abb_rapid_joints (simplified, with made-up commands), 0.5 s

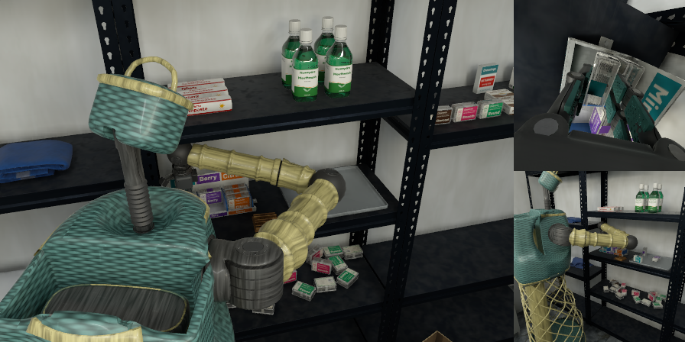R joints 79 22 100 111 -112 -93 -25, 672 113 74, 26 10 -96, 90 35 28, 32. Torso joints 738. Base. Camera -702 -350 1046, 85 12 -52, 13 -99 -3
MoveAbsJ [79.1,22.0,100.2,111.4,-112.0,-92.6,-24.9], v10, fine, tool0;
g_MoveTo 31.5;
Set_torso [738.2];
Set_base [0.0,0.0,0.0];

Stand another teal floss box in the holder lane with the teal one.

MoveAbsJ [79.0,22.0,99.7,111.0,-112.2,-92.1,-25.1], v20, fine, tool0;
g_MoveTo 27.8;
